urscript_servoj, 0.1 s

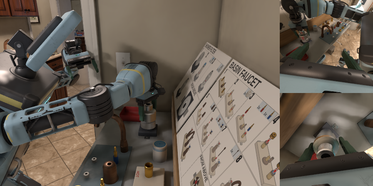R joints 129 -8 -85 48 -87 98 100, 591 57 90, 0 0 -100, -69 -72 0, 81. L joints 70 73 14 144 -56 71 -4, 310 201 260, 34 -80 -50, -94 -31 -14, 110. Torso joints 352. Camera 469 -788 503, 10 94 -34, 99 -11 -2
servoj([2.2532, -0.1333, -1.4825, 0.8333, -1.5158, 1.7148, 1.7437]) # right
rq_move(68) # right
servoj([1.2156, 1.2689, 0.2376, 2.5085, -0.9713, 1.2331, -0.0703]) # left
rq_move(0) # left
set_torso([0.352])

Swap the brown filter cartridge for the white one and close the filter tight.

servoj([2.2534, -0.1319, -1.4823, 0.8365, -1.5157, 1.7147, 1.7468]) # right
rq_move(130) # right
servoj([1.2167, 1.2696, 0.2372, 2.5091, -0.9708, 1.2324, -0.0695]) # left
